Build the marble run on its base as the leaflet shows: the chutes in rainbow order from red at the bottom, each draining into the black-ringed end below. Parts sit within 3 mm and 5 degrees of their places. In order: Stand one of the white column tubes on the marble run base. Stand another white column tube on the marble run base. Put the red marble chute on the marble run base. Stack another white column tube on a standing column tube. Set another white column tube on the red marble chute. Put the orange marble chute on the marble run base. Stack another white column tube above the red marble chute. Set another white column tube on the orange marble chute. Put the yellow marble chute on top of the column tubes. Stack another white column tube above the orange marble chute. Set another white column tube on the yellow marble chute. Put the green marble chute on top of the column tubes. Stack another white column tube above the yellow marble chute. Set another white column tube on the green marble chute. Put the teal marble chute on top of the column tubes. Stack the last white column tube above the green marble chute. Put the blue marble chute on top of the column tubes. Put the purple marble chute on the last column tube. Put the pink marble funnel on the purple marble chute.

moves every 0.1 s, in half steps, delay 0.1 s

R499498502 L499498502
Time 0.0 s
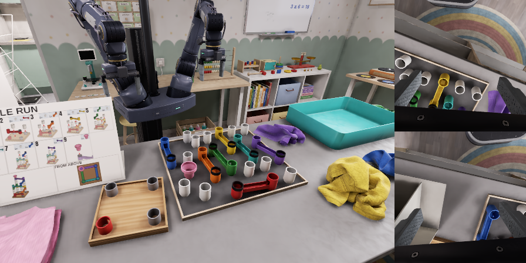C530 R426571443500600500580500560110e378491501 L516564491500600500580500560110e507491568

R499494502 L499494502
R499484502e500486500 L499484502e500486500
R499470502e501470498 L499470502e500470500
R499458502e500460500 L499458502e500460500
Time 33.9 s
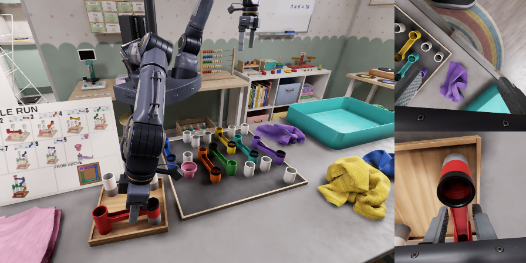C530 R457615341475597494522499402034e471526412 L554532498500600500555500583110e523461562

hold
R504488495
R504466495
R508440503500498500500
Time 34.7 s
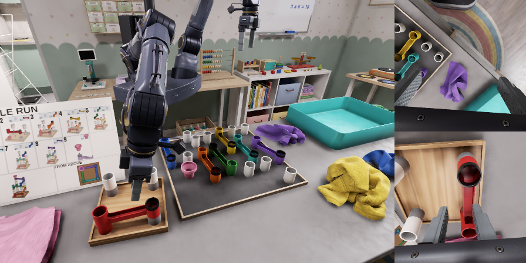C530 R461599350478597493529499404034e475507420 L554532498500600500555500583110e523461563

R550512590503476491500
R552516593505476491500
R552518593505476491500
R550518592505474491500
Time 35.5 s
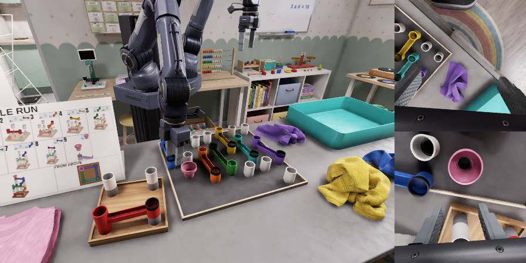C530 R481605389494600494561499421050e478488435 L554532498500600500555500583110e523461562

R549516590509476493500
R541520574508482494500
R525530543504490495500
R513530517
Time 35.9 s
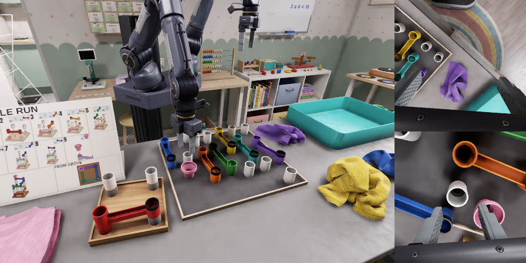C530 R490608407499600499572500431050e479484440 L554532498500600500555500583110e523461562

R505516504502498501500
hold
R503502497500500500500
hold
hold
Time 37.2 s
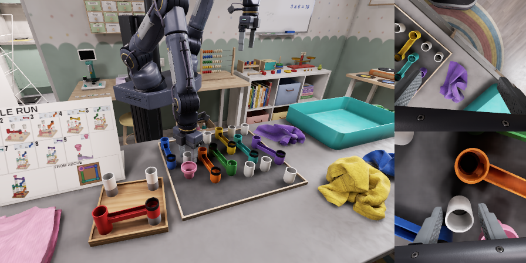C530 R491621408500600500573500432050e483493434 L554532498500600500555500583110e523461563

R503504499500500500480
hold
hold
hold
hold
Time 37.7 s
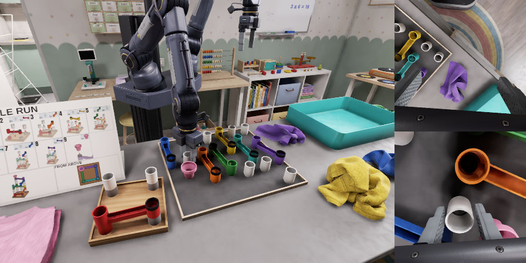C530 R491621408500600499574499432036e483493434 L554532498500600500555500583110e523461563

hold
hold
R503504497500500500495
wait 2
R503480497
R501454496
R494430494
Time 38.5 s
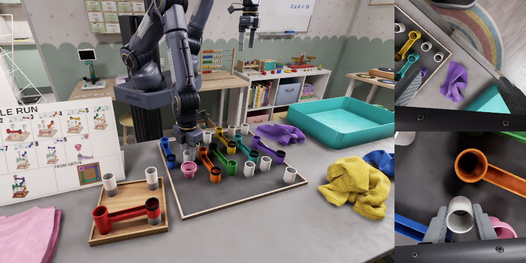C530 R491618408501600499574499432035e482492435 L554532498500600500555500583110e523461562

R484418486
R458436468
R432466452501498503500
R420482444502496501500
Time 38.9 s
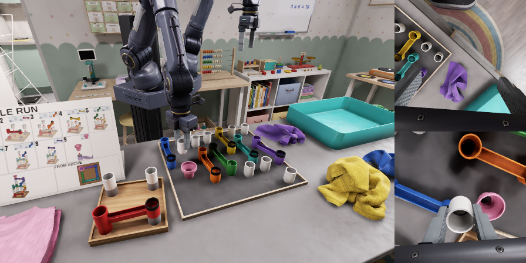C530 R483603404500600499574499432035e475480440 L554532499500600500555500583110e523461562

R421486442500496500500
R418488443499496502500
R417488442499496502500
R418488443500496500500
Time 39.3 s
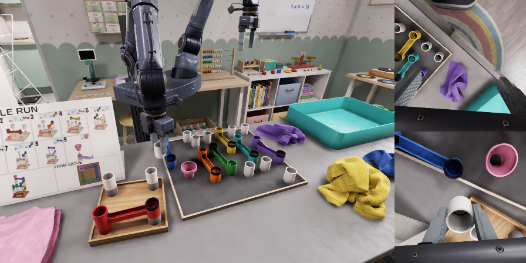C530 R465599391500600500576500435035e463479433 L554532498500600500555500583110e523461562

R419486441
R420486444499498502500
R418488443499496502500
R418488443
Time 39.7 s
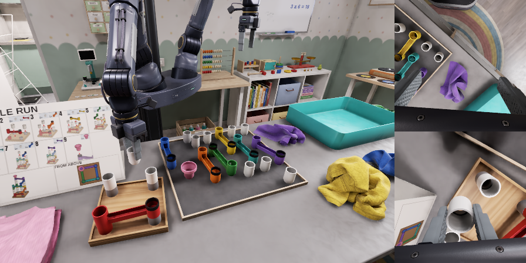C530 R447596379500600500577500437035e452480428 L554532498500600500555500583110e523461562

R423490447498496499500
R444500461
R466512475
R488512487499500502500
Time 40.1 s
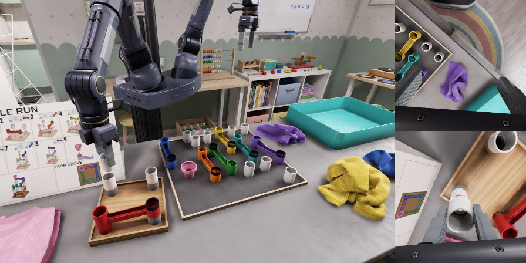C530 R432595369501600500579499438035e444484423 L554532498500600500555500583110e523461562

hold
hold
hold
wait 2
R503516499502500501500
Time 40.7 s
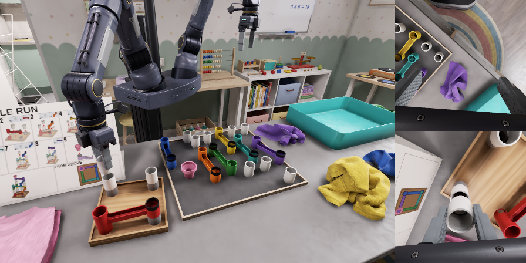C530 R431596368500600499579499439035e444485422 L554532498500600500555500583110e523461562

R503530499
R501530498
R501520498
R503516499
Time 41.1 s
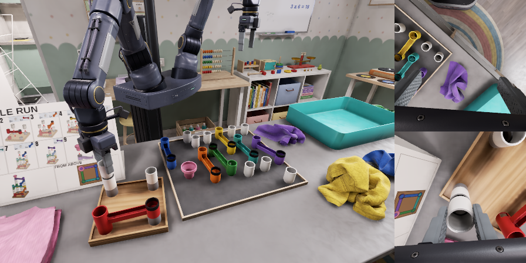C530 R431600368500600500579500439035e444488420 L554532498500600500555500583110e523461562

R503516499
hold
R503504499
hold
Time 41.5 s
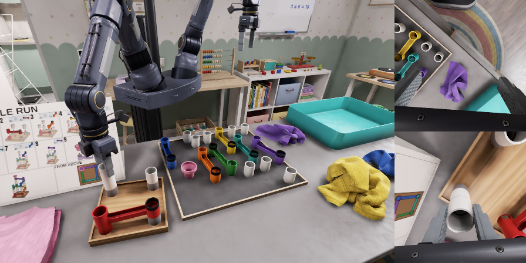C530 R431603368500600500579500439035e444489419 L554532498500600500555500583110e523461562

hold
R503504499500500500513
hold
hold
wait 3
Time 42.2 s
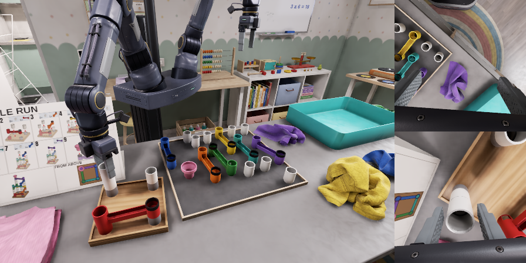C530 R431603368500600500579500439048e444490419 L554532498500600500555500583110e523461562

R503488499
R503464499
R510442501
R524424504
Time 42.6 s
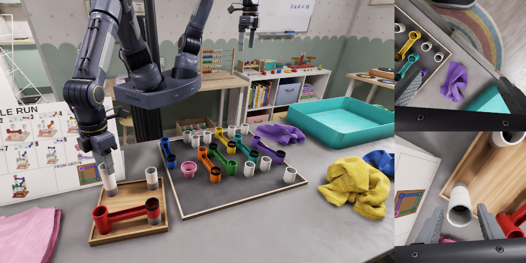C530 R431598368500600500579500439048e444487420 L554532498500600500555500583110e523461562

R550438509500500500504
R579474516500502500500
R600508519502502501500
R604520518502502501500
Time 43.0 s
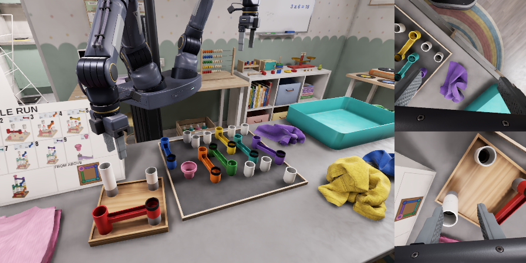C530 R444588371500600500578500438050e447480427 L554532498500600500555500583110e523461562

R601520519
R601520519500502500500
R601520519500504500500
R600520519
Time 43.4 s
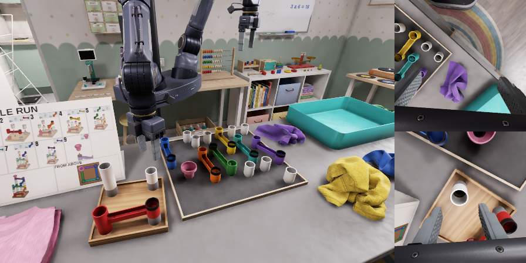C530 R466592376500600500577500437052e458482429 L554532498500600500555500583110e523461562

R602520517
R602522517500502500500
R604522518
R602520517500502500500
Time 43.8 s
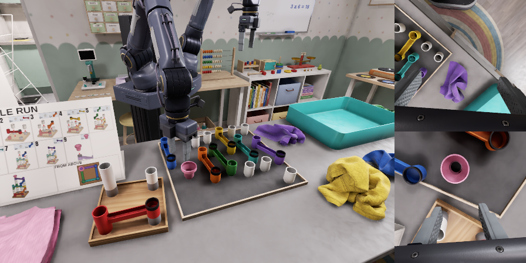C530 R491597382500600500576500435052e474488432 L554532498500600500555500583110e523461562

R602520517
R602520517500502500500
R604522518
R602522517498504499500
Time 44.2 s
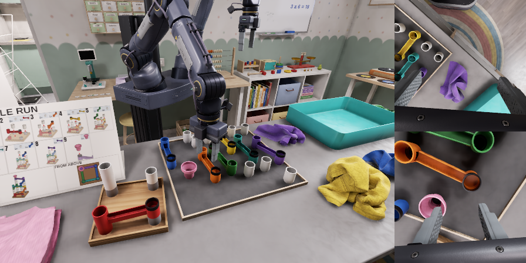C530 R513601387500600501575501434052e486495435 L554532498500600500555500583110e523461563

R603522516
R605520516
R605522516500502500500
R607522515
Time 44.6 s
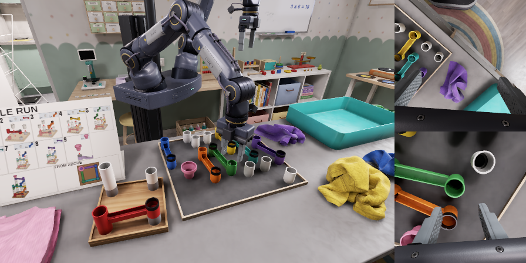C530 R532604391500600500574500433052e494503438 L554532498500600500555500583110e523461563

R586526510
R556534503499502497500
R531532496
hold
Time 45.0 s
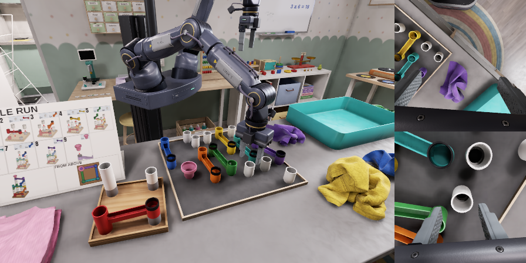C530 R546610394500600500573500432052e502516440 L554532498500600500555500583110e523461563

R509504493
hold
hold
R508522494
R508542494
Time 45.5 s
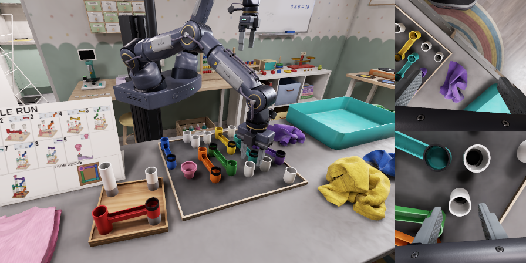C530 R547611394501600500573499432052e502518440 L554532498500600500555500583110e523461563

R506548494
R507542492
R507530492
R506516494
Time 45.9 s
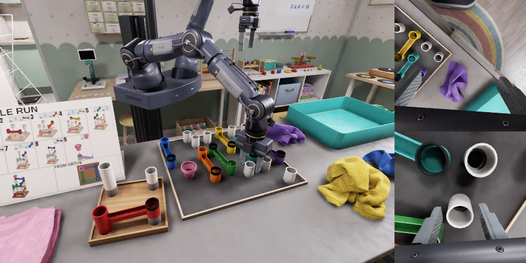C530 R547619394501600500573499432052e503524439 L554532498500600500555500583110e523461563

R508508494
hold
hold
R507504492500500500478
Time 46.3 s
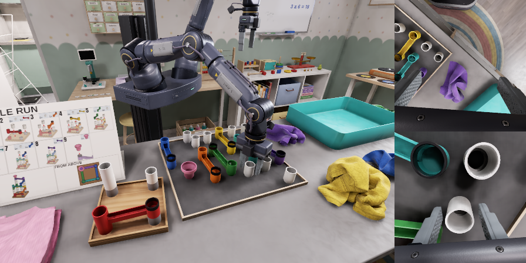C530 R547621394501600500573499432052e503525439 L554532498500600500555500583110e523461563

hold
R506504494
hold
hold
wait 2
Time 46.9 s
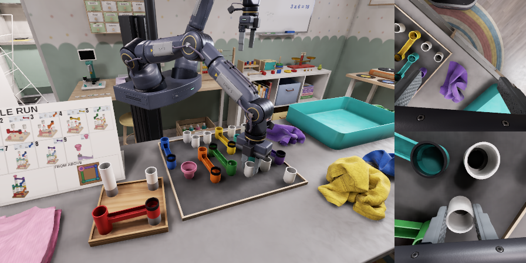C530 R547621394501600500573499432035e503525439 L554532498500600500555500583110e523461563

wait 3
R506504494
hold
hold
R506478496
R504452495
R495426490501500503500
R479422482501498503500
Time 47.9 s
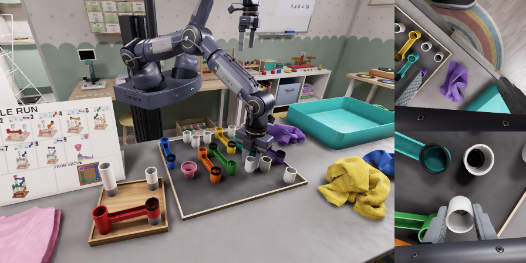C530 R547614394501600500573499432035e502520439 L554532498500600500555500583110e523461563

R450442467500494500500
R423472453500492500500
R411490447501492503500e445422487
R411494447501492503500e445432487
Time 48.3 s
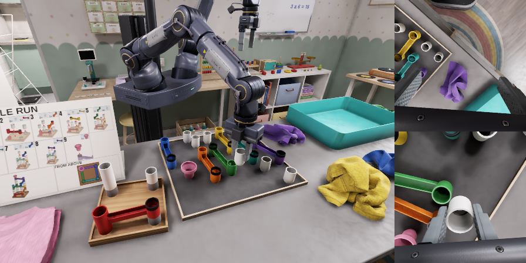C530 R533602387501600500576499435035e496508437 L554532498500600500555500583110e523461563

R410494449500492500500
R409494446500492500500
R411492447499492502500
R411494447499492502500
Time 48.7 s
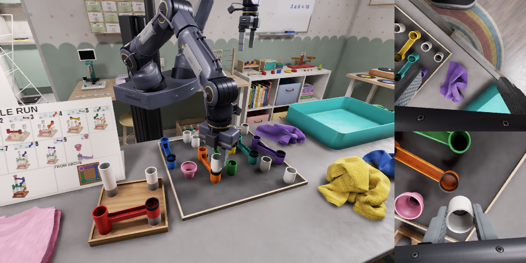C530 R510600375501600500581500441035e483500429 L554532498500600500555500583110e523461563

R412494449500490500500
R410494449500490500500
R410494449501492503500
R411494447501492503500
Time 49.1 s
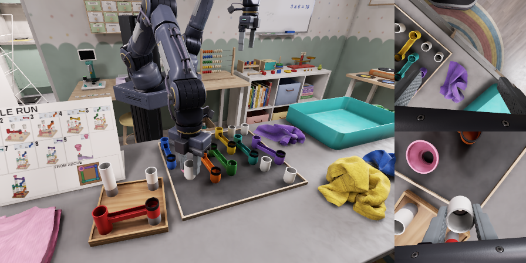C530 R492599366501600500584500446035e475499424 L554532498500600500555500583110e523461563

R409492446499492502500
R406492447500492500500
R408492448500492500500
R411492447500492500500
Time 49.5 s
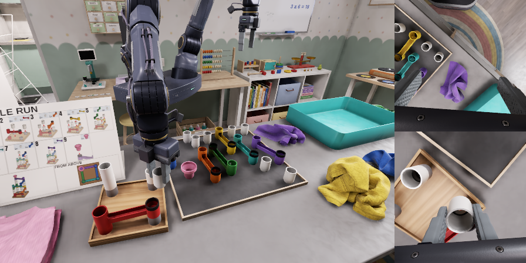C530 R471597355500600501587500451035e464500418 L554532498500600500555500583110e523461563

R409492446499490502500
R410494449499490502500
R410494449500492500500
R416496451500494500500
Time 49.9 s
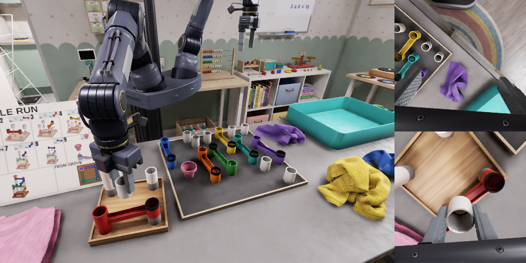C530 R451595344500600501591500458035e453504412 L554532498500600500555500583110e523461563

R433504461498494499500
R463514474
R484512486499498502500
hold
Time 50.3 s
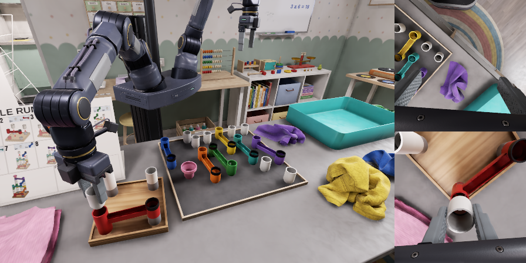C530 R438596337501600500592499461035e444511407 L554532498500600500555500583110e523461563

hold
hold
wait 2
R502500494
hold
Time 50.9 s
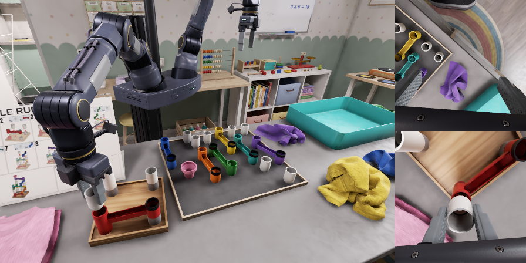C530 R438596337500600500592500462035e444512407 L554532498500600500555500583110e523461563

hold
hold
R504516495
R504530495
R502530494500502500500
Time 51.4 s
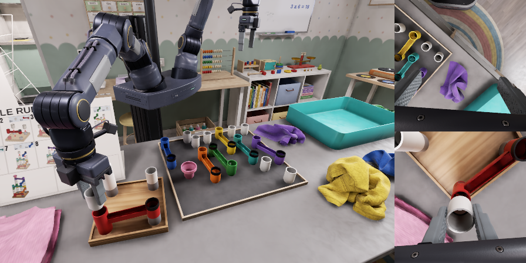C530 R438597337500600500592500462035e444513407 L554532498500600500555500583110e523461563

R502520494
R502516494
R502514494
R502510494
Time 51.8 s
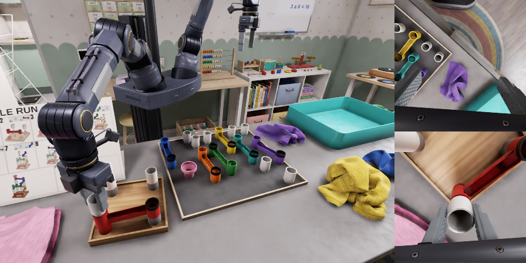C530 R438602337500600500592500461035e444516406 L554532498500600500555500583110e523461563

hold
hold
R501504496500500500513
hold
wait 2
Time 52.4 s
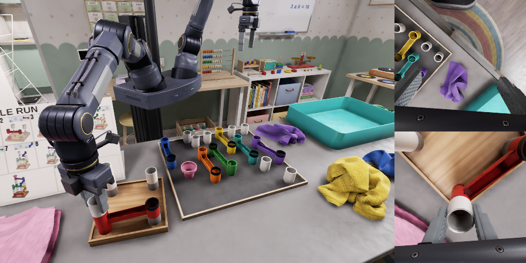C530 R438603336500600500592500461035e444516406 L554532498500600500555500583110e523461562

hold
hold
R503496497
R504474495
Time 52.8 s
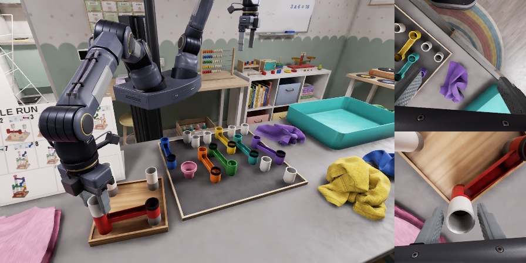C530 R438603337500600500592500461048e444517406 L554532498500600500555500583110e523461562

R505448498
R515428512
R530426530500500500504
R551458554
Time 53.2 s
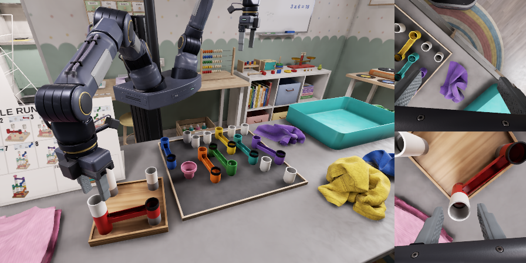C530 R440591339500600500592500461048e445509408 L554532498500600500555500583110e523461563

R567498573
R575518582
R571522581502502501500
R570522583
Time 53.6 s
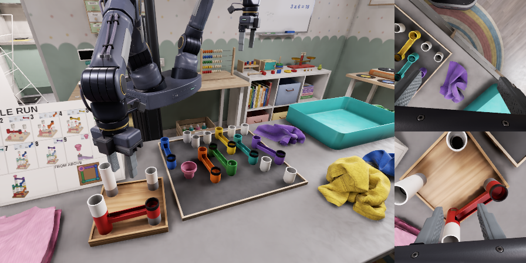C530 R454590355500600500592499461048e451493417 L554532498500600500555500583110e523461562

R574522584
R573522581500502500500
R573522581
R572522579
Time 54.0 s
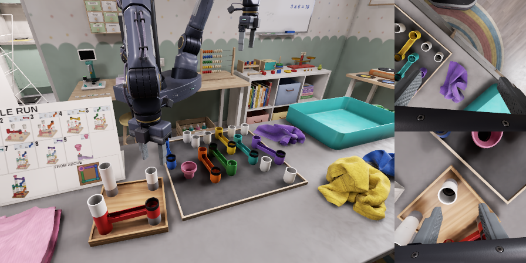C530 R469594374500600500591500459052e458485426 L554532498500600500555500583110e523461562

R574522579
R572522579502502501500
R573522581
R573524581
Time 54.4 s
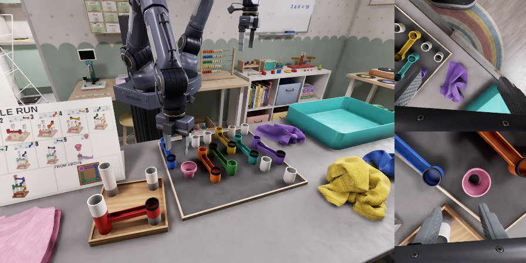C530 R486599394500600500591500459052e470482435 L554532498500600500555500583110e523461562

R571522581500502500500
R573522581
R569524576
R549530552
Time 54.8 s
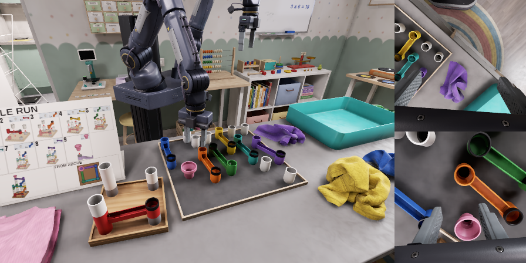C530 R499603411500600500591500458052e478481441 L554532498500600500555500583110e523461562

R530536530
R514524509
R506510500500500500500
hold
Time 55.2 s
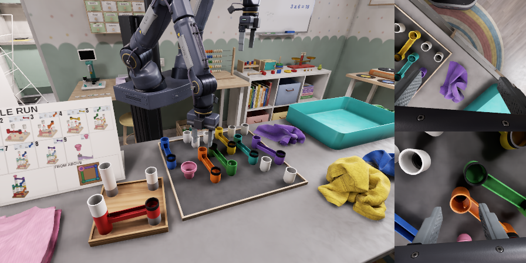C530 R504608417500600500591500458052e484485444 L554532498500600500555500583110e523461562

hold
R503522497
R505540498
R505546498
R503540497
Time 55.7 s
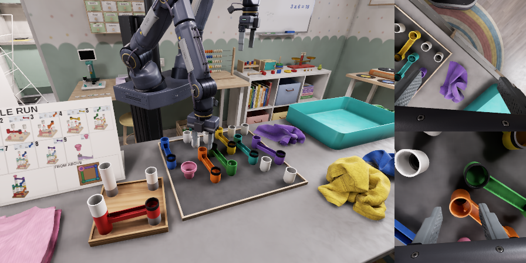C530 R505613417500600500591500458052e486488443 L554532498500600500555500583110e523461563

R501528496
R503514497
hold
hold
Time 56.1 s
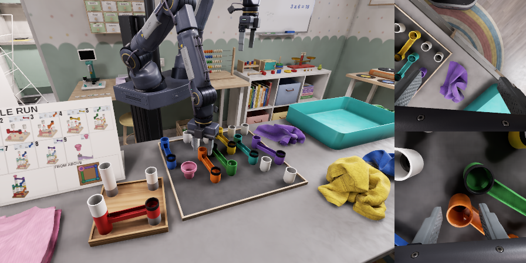C530 R505618417500600500591500458052e488492441 L554532498500600500555500583110e523461563

R503504497500500500478
hold
hold
hold
hold
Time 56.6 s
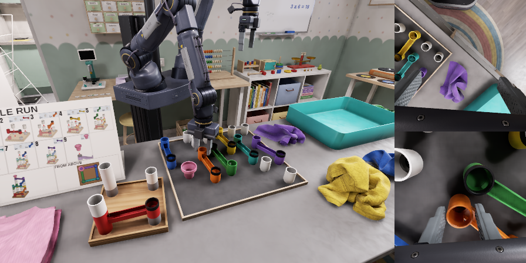C530 R505618417500600500591500458034e488492441 L554532498500600500555500583110e523461563

hold
R503504497500500500495
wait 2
R503478499
R501448496
R498428489499498502500
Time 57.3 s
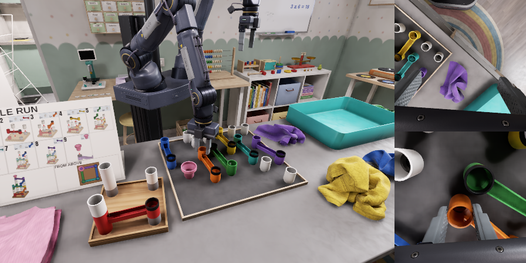C530 R505617417500600500591500458034e487490441 L554532498500600500555500583110e523461562

R495426483499492502500
R494446476500480500500
R489476471502470501500
R488492468499464502500
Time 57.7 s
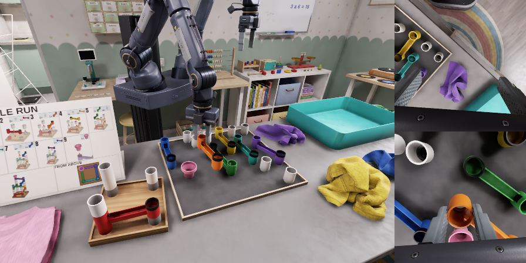C530 R503601414500600500594499465034e480481445 L554532499500600500555500583110e523461562

R490496469500462500500
R489498466500464500500
R489498466500464500500
R489498466500462500500
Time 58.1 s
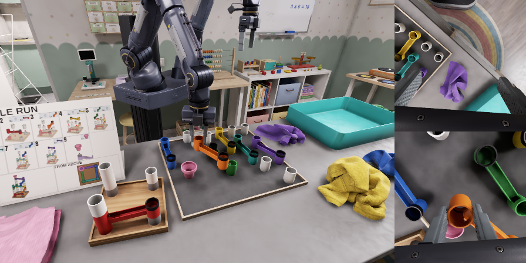C530 R500600407500600501600500491034e475481440 L554532498500600500555500583110e523461562

R489498466498464499500
R489498466498464499500
R489496466499464502500
R488498468499464502500
